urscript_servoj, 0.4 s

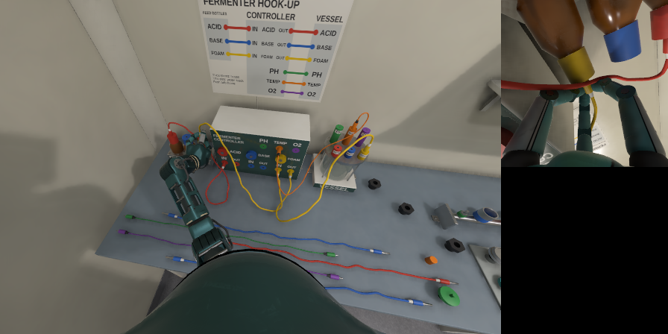R joints -32 29 83 -47 -78 10, 691 192 160, 100 -1 -3, 3 58 81, 5, tips 0 -7 150, 17 10 152, -5 3 151. Torso joints 657. Base. Camera 103 -2 695, 62 -1 -79, -1 -100 0
servoj([-0.5509, 0.4983, 1.4484, -0.8217, -1.3610, 0.1799])
rq_move(247)
set_thumb([0.000, -0.007, 0.150])
set_index([0.017, 0.010, 0.152])
set_middle([-0.005, 0.003, 0.151])
set_torso([0.657])
set_base([0.000, 0.000, 0.0000])

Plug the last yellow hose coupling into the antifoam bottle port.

servoj([-0.5529, 0.4993, 1.3976, -0.8281, -1.3416, 0.2035])
rq_move(184)
set_thumb([0.000, 0.022, 0.128])
set_index([-0.025, -0.014, 0.114])
set_middle([0.032, -0.018, 0.112])
set_base([0.000, 0.000, 0.0001])
